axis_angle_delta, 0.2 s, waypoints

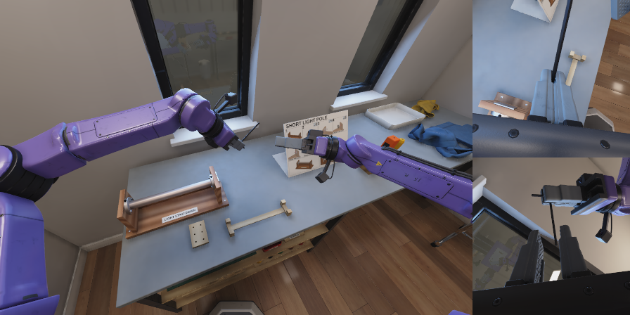R 533 -132 426, 27 96 -5, -71 23 66, 23. L 550 -9 401, 33 -54 -77, -87 -50 -2, 3. Base. Head 0 45. Camera 131 -1 760, 71 0 -71, 0 -100 0

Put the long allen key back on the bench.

right position: 1.1 2.9 0.2; rotation: 0.99 0.12 -0.10 0.5; gripper: 1.8
left position: 0.0 0.0 0.0; gripper: 0.0
base: 0.0 0.0 0.0
